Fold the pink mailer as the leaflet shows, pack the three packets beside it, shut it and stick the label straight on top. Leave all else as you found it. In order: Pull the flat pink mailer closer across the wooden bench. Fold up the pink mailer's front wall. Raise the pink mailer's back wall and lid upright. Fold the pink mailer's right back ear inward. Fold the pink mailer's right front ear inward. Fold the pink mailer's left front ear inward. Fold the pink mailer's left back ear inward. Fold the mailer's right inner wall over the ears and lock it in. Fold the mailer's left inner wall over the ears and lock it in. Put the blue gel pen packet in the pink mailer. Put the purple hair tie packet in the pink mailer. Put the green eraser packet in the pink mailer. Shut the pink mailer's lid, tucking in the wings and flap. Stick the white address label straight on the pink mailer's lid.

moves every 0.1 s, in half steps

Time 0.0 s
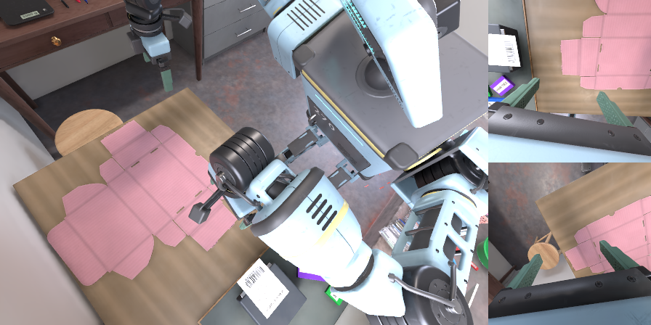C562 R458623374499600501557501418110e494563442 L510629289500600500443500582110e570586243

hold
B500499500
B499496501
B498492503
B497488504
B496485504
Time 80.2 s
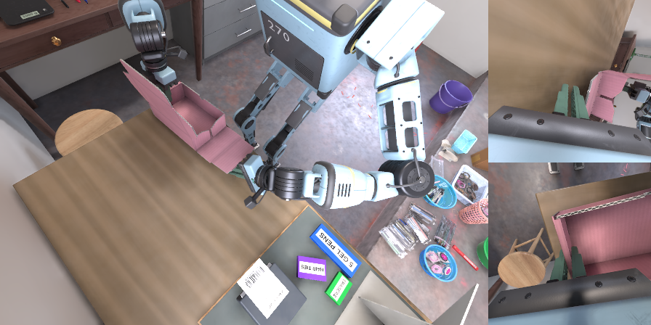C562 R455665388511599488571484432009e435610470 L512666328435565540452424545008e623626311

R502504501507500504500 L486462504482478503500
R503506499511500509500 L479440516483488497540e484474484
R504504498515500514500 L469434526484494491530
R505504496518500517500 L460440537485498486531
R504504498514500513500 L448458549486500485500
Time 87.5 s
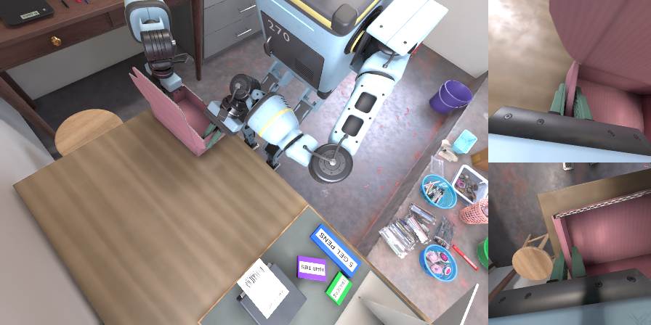C562 R456665387500600499573500431009e435609461 L492666347452576457426491566016e571625315

hold
hold
hold
L498500503498500496510
L495502504495500493509e480492507
L496506502490500489500
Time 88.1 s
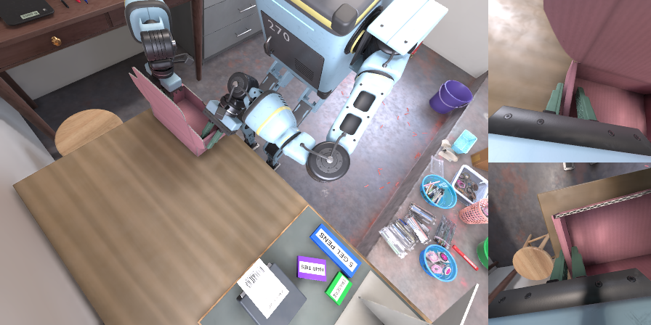C562 R456666387499600500573500431010e436609461 L491666347455577455425495566025e569625316

L500508500486500485500
L504508498483500481500
L505506496484500484500
L504502498488500488500
L503500499494500494482
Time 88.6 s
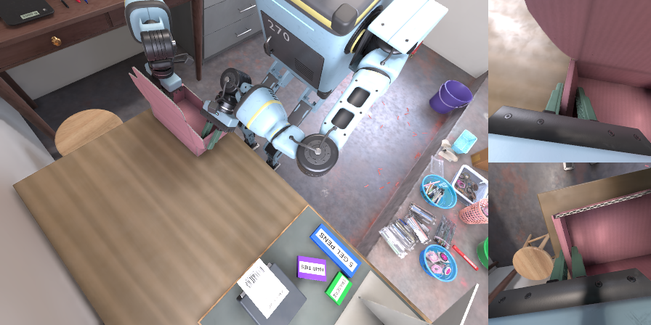C562 R456666387500600500573500431009e436609461 L492667347465576445426513566025e562623320

hold
L501500498500498500490
L500500500500498500492
L499498502503500502493
L499498502506500506493
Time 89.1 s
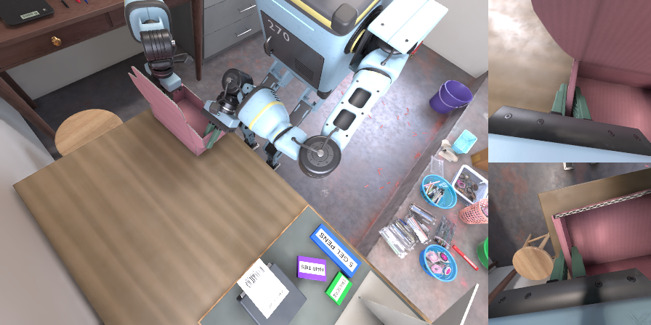C562 R456666387500600499573500431009e435609461 L492667347462576448426509567012e563623319

L500500500506498506494e508498493
L498500499506498506494
L498500499506498506495
L500502500502498504495
L500500500500498500495
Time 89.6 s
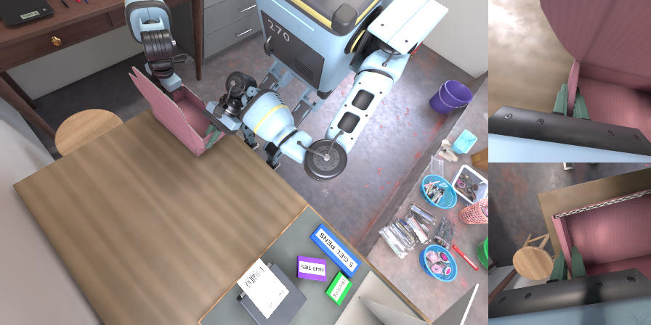C562 R456666387499600500573500431009e436609461 L492667347458577452426501567009e567624317

L500500500498498499500
hold
L500500500498498499507
L500502500496498495500
L501502498494498494510
L501502498492500493503
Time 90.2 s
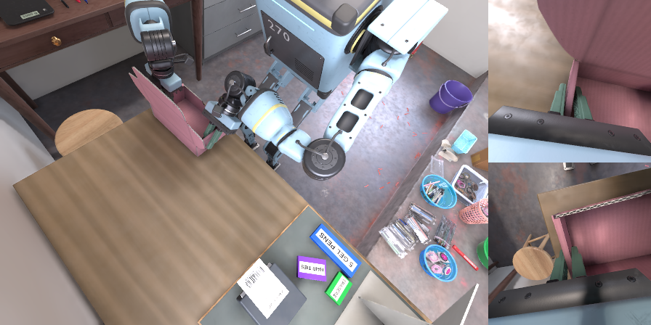C562 R456666387499600500573500431009e436609461 L492667346459577451425503567016e566624317

L501500498494500494500
L501500498
L500500500498500499500
L500500500
hold
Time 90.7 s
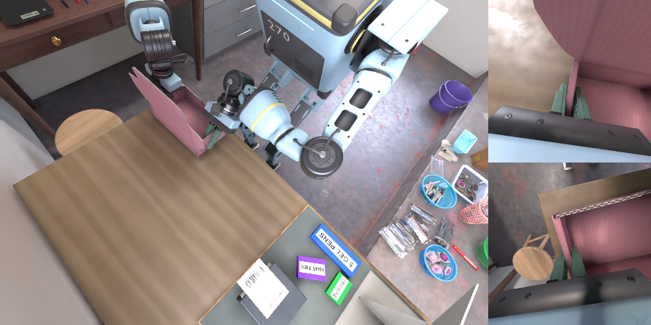C562 R456666387499600500573500431009e436609461 L492667346462576448426508567014e564623318

hold
hold
L498500499497500505500
L498502499495500509500
L500504500496500507500
L500506500497500505500
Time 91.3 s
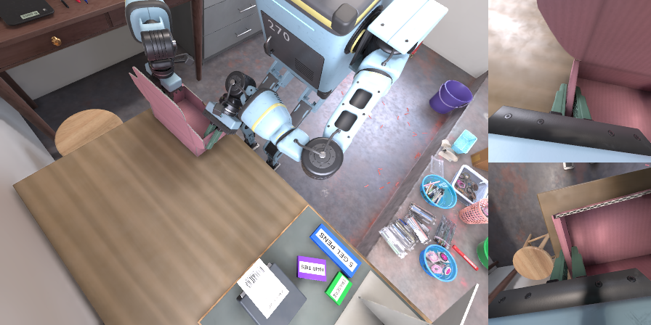C562 R456666387499600499573500431009e436609461 L492667346458573446426506567013e565624318

L500510500
L500512500
L501516498
L501520498
L501524498
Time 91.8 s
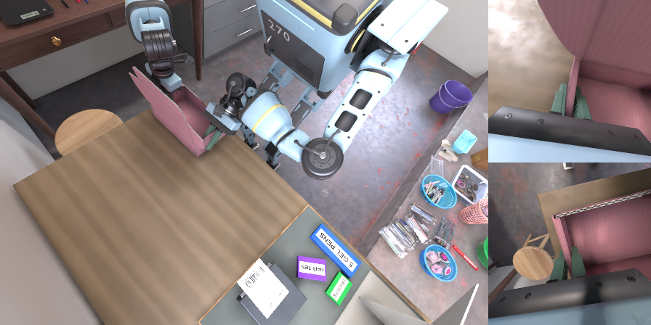C562 R456666387499600499572500431009e436609461 L492668346457573447426505567014e566625318

L502530497e498506503
L502536497
L503542495
L503542495
hold
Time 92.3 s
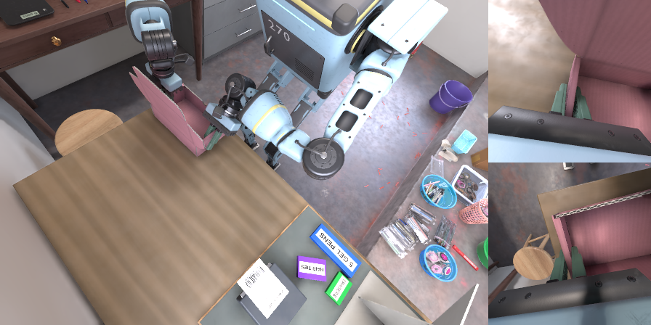C562 R456666387499600499572500431009e436609461 L492669347458575449426504567014e566624318

hold
hold
R499500497503500499510 L499518495493500505505
R499500497503500499515 L498500496497500505509
L498478496500500507500
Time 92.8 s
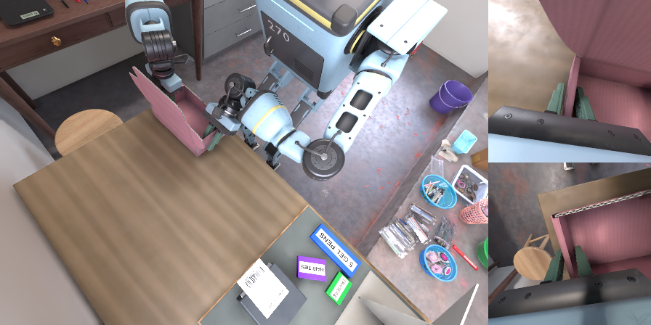C562 R456666387499600500572501431025e436609461 L492669347459577451426503567023e566625318

R500494500 L499458497503500502500e501478491
R502472504 L506448506511500493500e494470490
R501448505 L513448514520498486500e493474492
R500440507 L518448520525498480500e492476493
R496442507500504496500 L519450518526502476500e493464489
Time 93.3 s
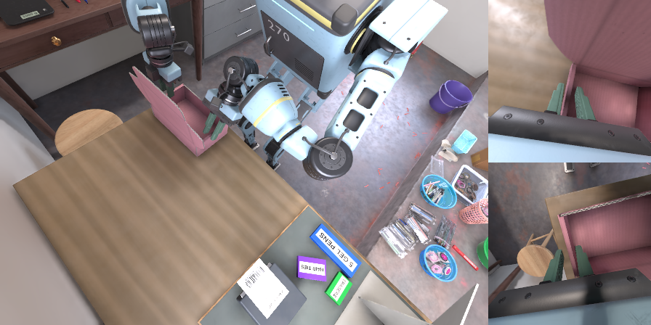C562 R457655388500600500572500431024e435604461 L495655350469588465426500567023e565618315

R493458508500510488503 L528462507523506476500e506452478
R487470506502516480505 L540470491520510477500e525450468
R481478509504524470500 L566474467520518474500e559458458
R474478513505534459500 L588478445520528474503
R470478515505546447500 L594486430515534479500
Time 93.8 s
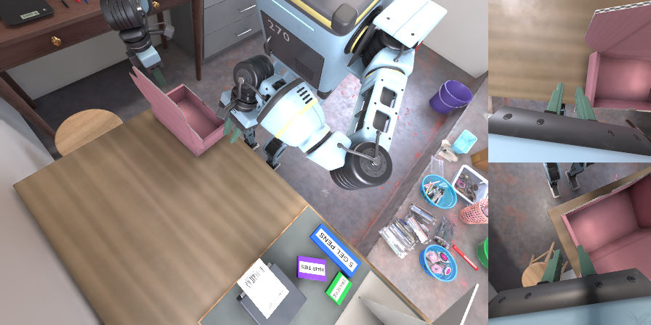C562 R451646391528596500552485416029e434602466 L512647342486598486439502580026e578607306

R467478513506554439505 L592494422510536483510
R465480512508558435500 L591498419507538488500
R465482508509558433500 L591502416503538490508
R469482498507554437500 L593502413503540490500
R472482488506552439503 L593502413503542490507e617472506
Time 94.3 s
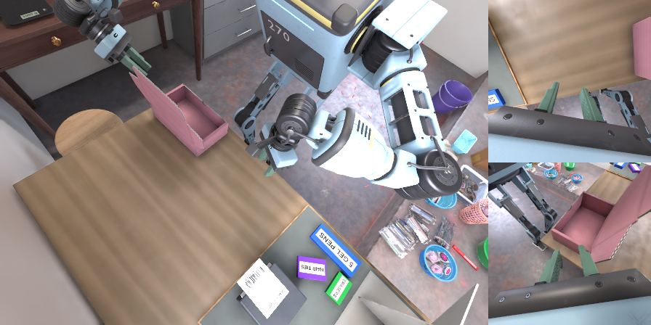C562 R442641393573564477488478403038e435608474 L538646320493600496473502596047e611602301

R468482479509556438500 L590502414502542492500
R463484472508558435500 L590502414500544493507
R464486470507556437500 L592502415500546493500
R468488472507550444500 L592502415501546494507
R478490478504536461500 L593504413500548496500
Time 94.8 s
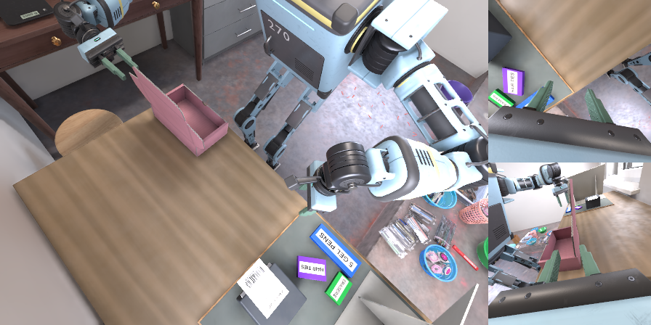C562 R433637386578525443440505420037e437617478 L560647299497600499510501599062e638596307

R494496483500520479500 L592504415500550496507
R520498474500510493500e500504507 L589504415500552496500
R539500460498502499496e500502496 L587506419499552497507
R555500449 L587508419499552497500
R563500444498500503500 L584508419499552497500
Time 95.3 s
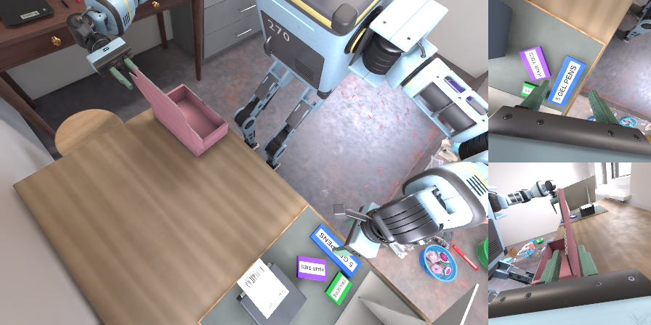C562 R442636375574517435433510426033e438619478 L588648273499600500559500581076e652592314

R552500454 L562506441498540499500
R534500469499500502486 L536502466498524499500
R519502483 L514500485498512499500
R510502492500500500480 L502500497500504500503
hold
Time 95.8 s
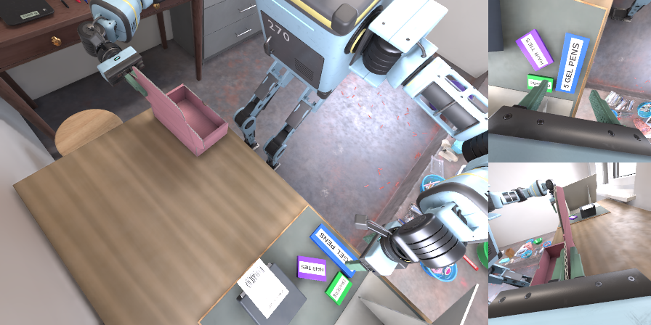C562 R449636369574518435433509426004e439621475 L595649267499600500572501570079e654591316

hold
R500500500
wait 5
R500498500
hold
hold
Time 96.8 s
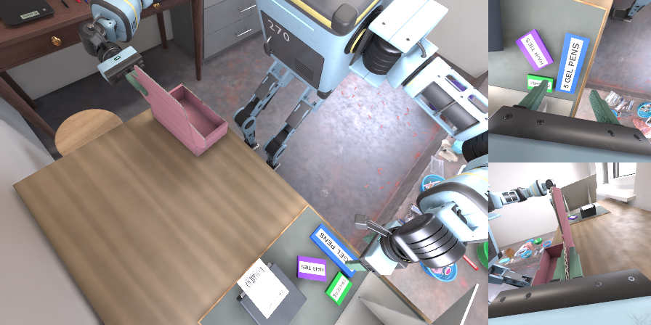C562 R449636369574518435433509426003e439621475 L594649267499600500572501570079e654591316

hold
L498504496500500500497
L496508495500500500495
L498514496
L499522497
L500544500
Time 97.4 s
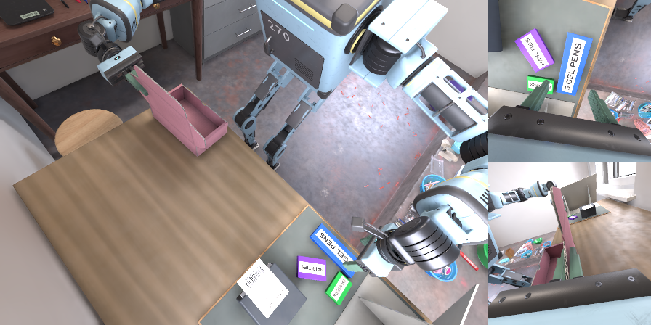C562 R449636369574518435433509426003e439621475 L594652266499600500572501570074e653592315

L502566501
L500574500
L500570500500500500495
L500546500
L500520500498500499495
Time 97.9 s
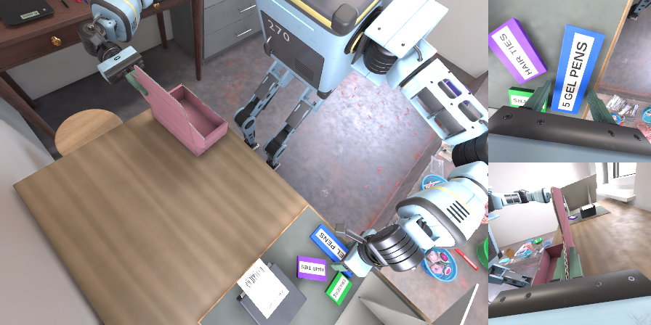C562 R449636369574518435433509426003e439621475 L594669266500600500571500570069e651596314

L502506501498500499495
L499502502500500500495
L500500500500500500495
L500500500500500500495
L500500500500500500495
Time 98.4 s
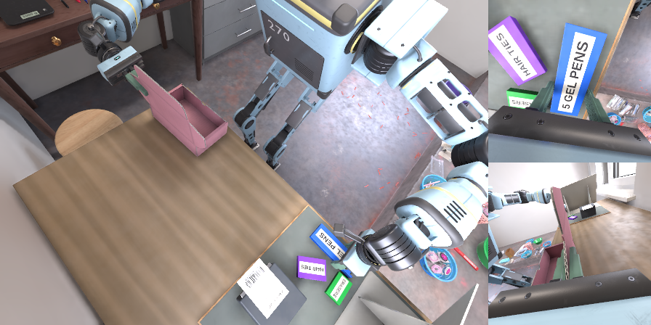C562 R449636369574518435433509426003e439621475 L594670266500600500572500570058e651596314

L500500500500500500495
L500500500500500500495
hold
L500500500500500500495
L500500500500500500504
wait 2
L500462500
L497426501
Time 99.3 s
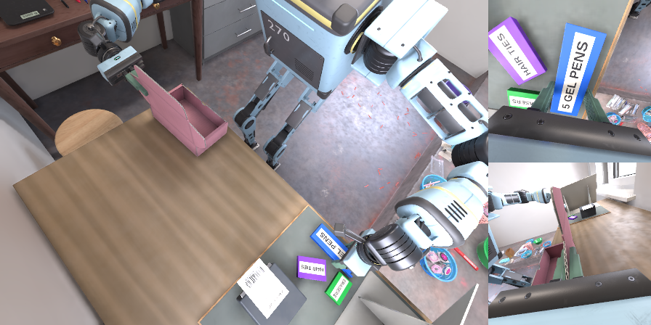C562 R449636369574518435433509426003e439621475 L594667266500600500572500570054e651595314

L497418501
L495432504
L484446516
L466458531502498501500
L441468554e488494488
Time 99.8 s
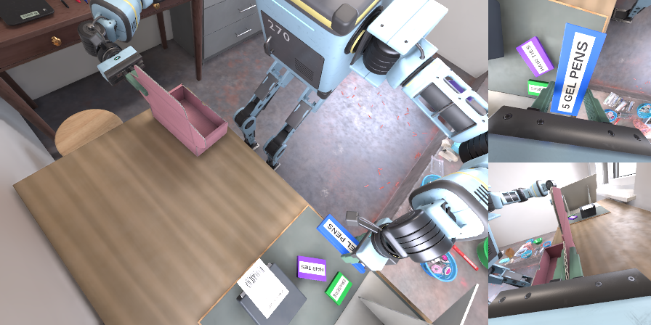C562 R449636369574518435433509426003e439621475 L590649270500600500571500570054e652592314

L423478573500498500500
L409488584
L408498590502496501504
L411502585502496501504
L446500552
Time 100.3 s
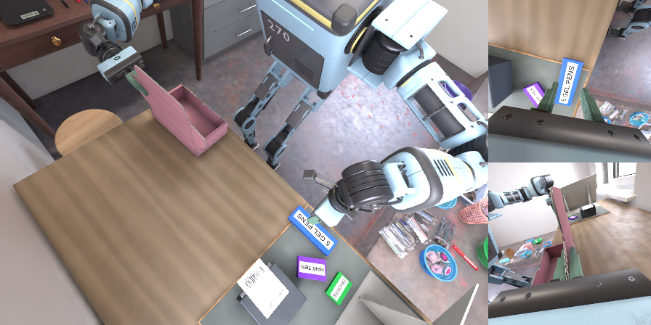C562 R449636369574518435433509426003e439621475 L567646292500600499569500572043e641595308

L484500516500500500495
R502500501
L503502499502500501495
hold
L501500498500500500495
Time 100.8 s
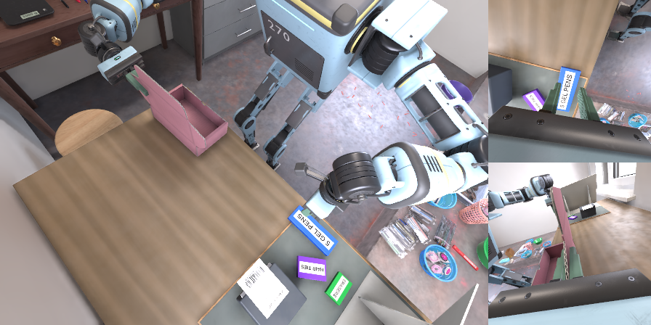C562 R449636369574518435433509426003e439621475 L565647294500600500569500572033e640595308

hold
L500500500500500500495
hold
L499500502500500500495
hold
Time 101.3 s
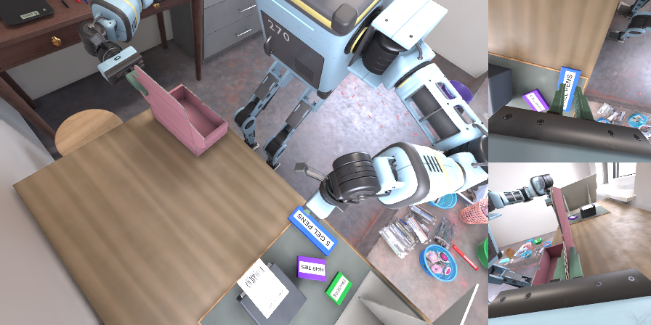C562 R449636369574518435433509426003e439621475 L565646294500600500569500572018e640595308

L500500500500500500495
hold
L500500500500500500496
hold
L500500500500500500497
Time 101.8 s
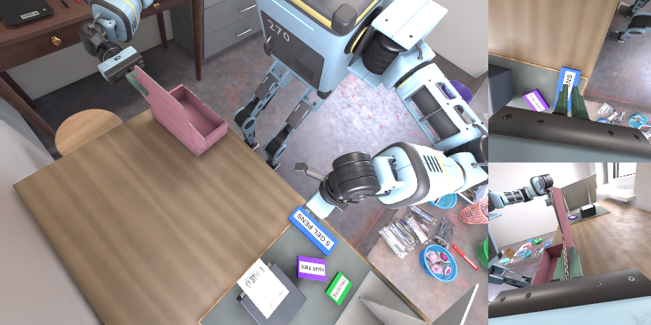C562 R449636369574518435433509426003e439621475 L565646294500600500569500572008e640595308

hold
hold
L516510484500500500519
L533520468500502500538
L537528464
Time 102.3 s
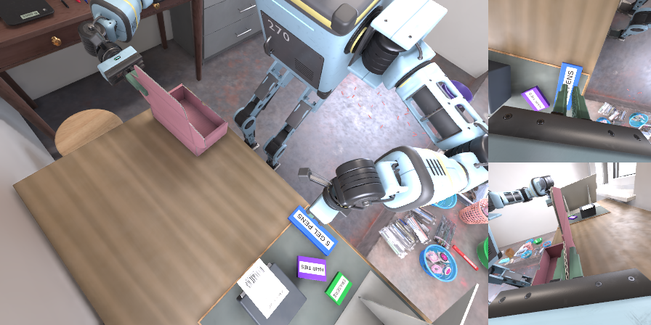C562 R449636369574518435433509426003e439621475 L568649291500600500570500572017e642595309

L533530468500500500540
L527534474500500500526
L521536480500502500530
L514540487
L508542491498500499500
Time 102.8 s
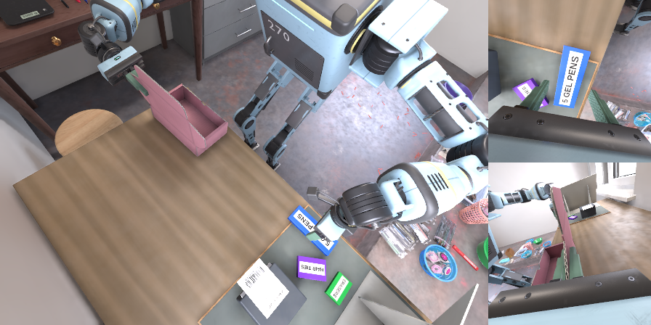C562 R449636369574518435433509426003e439621475 L575658284500600500570500571076e646596311

L505552496
L500556500500500500495
L499540502
L500520500500500500495
L500506500500500500495
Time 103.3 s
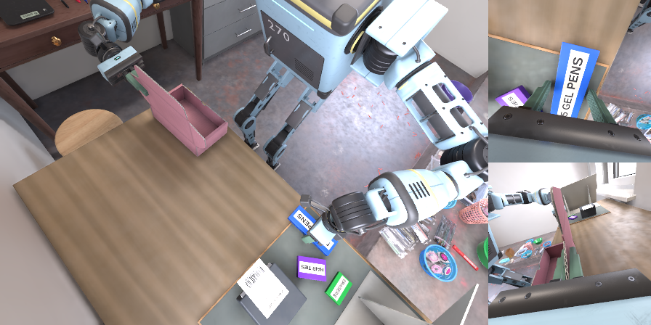C562 R449636369574518435433509426003e439621475 L575669283500600500570500571069e645599310

L500502500500500500495
L500500500500500500495
L500500500500500500495
L500500500500500500495
L500500500500500500495
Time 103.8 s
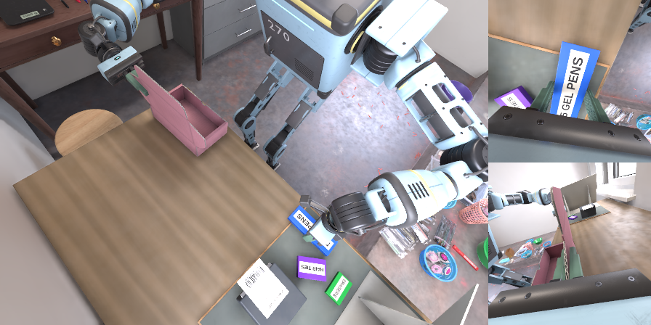C562 R449636369574518435433509426003e439621475 L575670283500600500570500571056e645599310

L500500500500500500495
hold
L500500500500500500495
L500500500500500500504
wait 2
L500462500
L499428502
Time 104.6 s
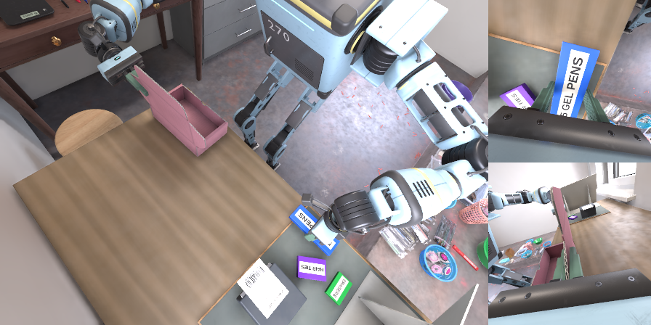C562 R449636369574518435433509426003e439621475 L575667283500600500570500571054e645598311

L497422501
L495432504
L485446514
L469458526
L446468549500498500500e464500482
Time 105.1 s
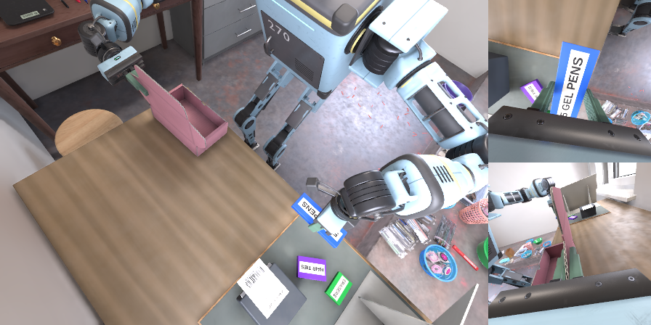C562 R449636369574518435433509426003e439621475 L570649288500600500570500571054e644595310

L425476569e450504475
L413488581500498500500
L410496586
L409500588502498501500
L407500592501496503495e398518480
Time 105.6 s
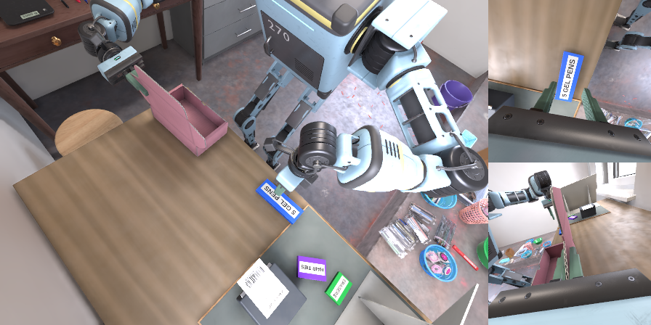C562 R449636369574518435433509426003e439621475 L546646311500600500568500573049e624600302

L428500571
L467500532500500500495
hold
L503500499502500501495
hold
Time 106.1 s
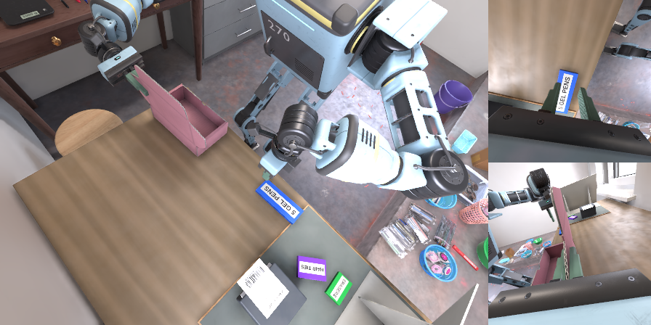C562 R449636369574518435433509426003e439621475 L539646318500600500568500573034e613601301

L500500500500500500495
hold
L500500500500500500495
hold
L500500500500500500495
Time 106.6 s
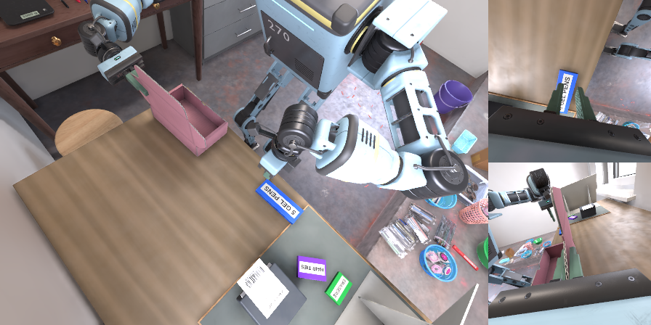C562 R449636369574518435433509426003e439621475 L539646318500600500568500573019e613601301

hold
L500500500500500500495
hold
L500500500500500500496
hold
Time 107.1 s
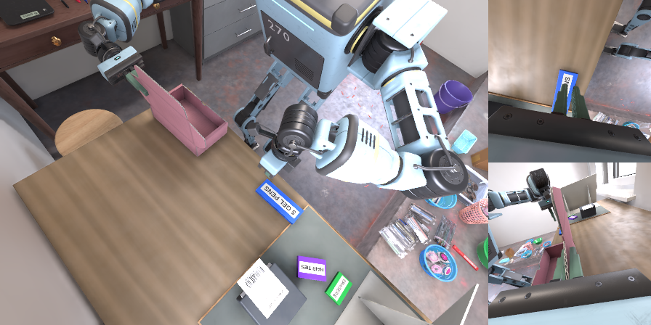C562 R449636369574518435433509426003e439621475 L539646318500600500568500573010e613601301

L500500500500500500497
hold
L500500500500500500497
L512506488500500500517
L530516469
